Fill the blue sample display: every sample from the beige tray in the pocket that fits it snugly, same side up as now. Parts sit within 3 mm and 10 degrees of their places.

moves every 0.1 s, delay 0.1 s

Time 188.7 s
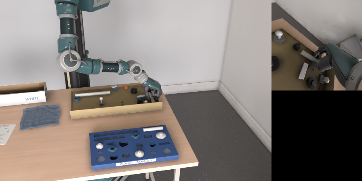C529 R523708602500600501597500525013t515533624i523561625m506560625r490540564l479539558e427637563

R496465493500503500500r500500497l501500497
R490463484500507500500r500500497
R480475470500513500500r500500497l500500498
R472490458500519501500r500501497l500500498
R469498451500524501500
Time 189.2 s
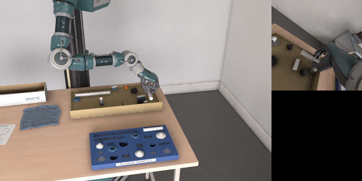C529 R515693589500600501600500506013t515532624i523560625m507560625r490540559l479539554e415632557

R470500450500527500500r500501498l500501498
R470500451499529500500e465491503
R470500451499531500500
R470500451500532500500r499501499l500501499
R469500451500533501500
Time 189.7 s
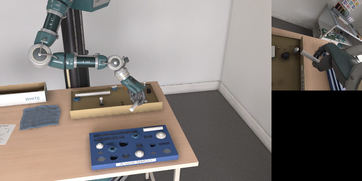C529 R499692561501600502588500453013t515532624i523560625m507560625r490541557l478541552e396628559

R469500451499533501500
R469501451499533501500m499494497r500502499l500501499e486499509
R469501450499532500500e490499506
R470501450499530500500
R470503452500526501500
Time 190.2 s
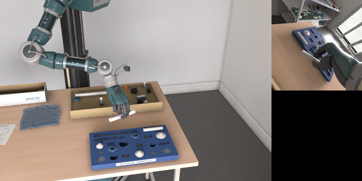C529 R483693534501600501547500412012t515532624i523560625m506560625r490543556l478542551e389628563

R472507456500523501500
R478515466499518501500
R485521477499513500500
R493521488500507500500e507506503
R497517496500504500500e507505502
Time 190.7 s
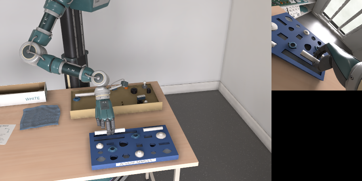C529 R473701517501600501520501402012t515532624i523560625m506560625r490543556l478542551e391630565

R500510501e504503502
R500503502
hold
hold
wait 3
R500499500499498500500
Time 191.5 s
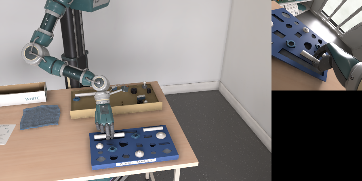C529 R473703517501600501518501402012t515532624i523560625m506560625r490543556l478542551e392631566

R501499500499497500500
R500499500500498500500t499511497i500495499
R500500500
hold
R500501501
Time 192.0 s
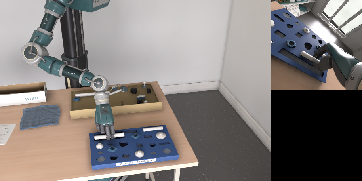C529 R473704516501600501521501402013t514532624i524560625m506560625r490543556l478542551e391630565

R499501500
R499501500
hold
R500500501
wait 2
Rt501509498i499496499m500496499
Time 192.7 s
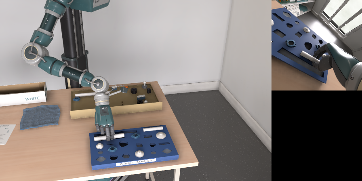C529 R473705516501600501521501402013t514532624i524560625m506560625r490543556l478542551e392630565

Rt500503500i500499500m500498500
Rt500499500i500501500m500501500
Rt500499500i500501500
Rt500498499i500502499m500502499
Rt500497500i500504500m500504500r500499501l500500501
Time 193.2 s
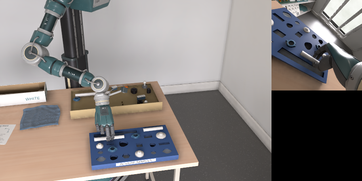C529 R473704516501600501521501402015t514531624i524561625m506561625r490543556l478542551e392630565

Ri500505500m500504500r500498504l500498504
Rm500503500l501497504
Rt501499500r500498506l501499503
Rr500500504l501498503
Rr500500504l501498503
